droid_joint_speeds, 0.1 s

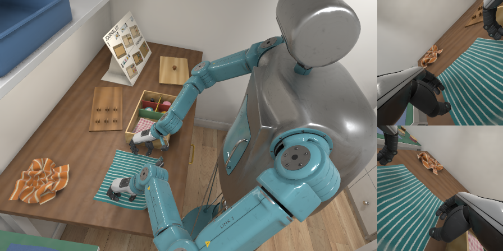R joints 51 25 -88 96 12 -73 85, 453 -77 43, 0 0 -100, 100 -2 0, 32, tips 15 23 124, 21 70 126, 4 70 125. L joints 45 35 -79 100 12 -66 75, 459 135 43, 0 0 -100, -100 2 0, 32, tips 15 -24 124, 21 -70 125, 4 -70 125. Torso joints 401. Base. Camera 286 539 853, -1 -72 -70, -98 -13 14

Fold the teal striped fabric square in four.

[-0.04, -0.04, -0.01, -0.08, -0.05, 0.04, 0.02, 0.66, 0.000, 0.000, 0.000, 0.000, 0.000, 0.000, 0.000, 0.000, 0.000, -0.04, -0.02, 0.00, -0.07, -0.04, 0.06, 0.01, 0.67, 0.000, 0.000, 0.000, 0.000, 0.000, 0.000, 0.000, 0.000, 0.000, 0.000, 0.000, 0.000, 0.00]
